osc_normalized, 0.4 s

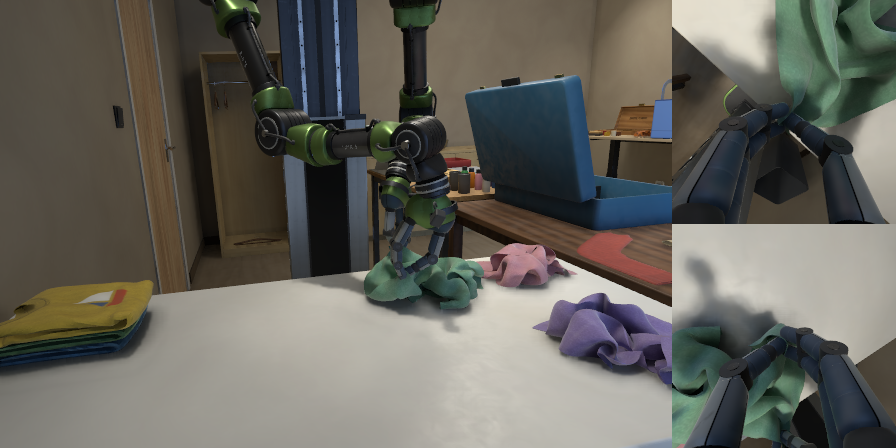R 466 86 877, 2 -42 -91, -10 -90 41, 0, tips 0 -3 146, 12 4 148, -12 4 147. L 278 122 869, 0 1 -100, 72 -69 -1, 0, tips 0 7 146, 12 -3 146, -12 -4 147. Base. Camera 1185 -122 1149, -97 11 -24, 13 99 -4

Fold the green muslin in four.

[-0.003, -0.026, 0.054, 0.039, -0.019, 0.016, 1.00, 0.000, 0.000, 0.000, 0.000, 0.000, 0.000, 0.000, 0.000, 0.000, 0.008, 0.007, 0.057, -0.006, -0.001, -0.007, 1.00, 0.000, 0.000, 0.000, 0.000, 0.000, 0.000, 0.000, 0.000, 0.000, 0.000, 0.000, 0.000]
